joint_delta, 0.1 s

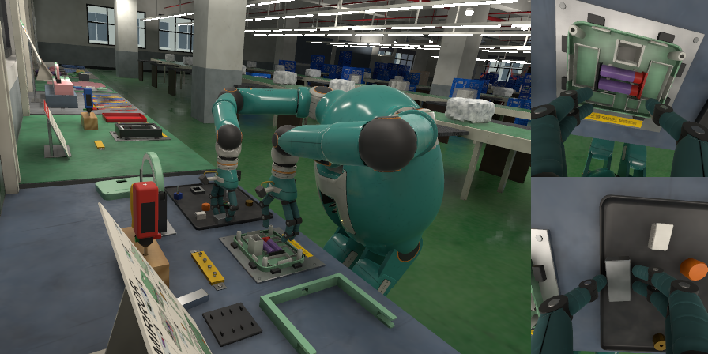R joints 100 40 -84 99 85 -78 154, 453 -28 29, 1 0 -100, 30 -96 0, 33, tips 0 -25 145, 12 24 146, -12 24 146. L joints 97 68 -82 132 -94 78 16, 360 159 66, 0 -1 -100, 34 -94 1, 68, tips 0 43 146, 12 -42 147, -12 -42 147. Torso joints 436. Base. Camera 708 931 483, -35 -88 -31, -94 33 9

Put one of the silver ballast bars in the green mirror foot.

R500500500500500500500495t500500500i500494500m500494500 L500500500500500500500501t500499500i500500500m500500500 B500500500
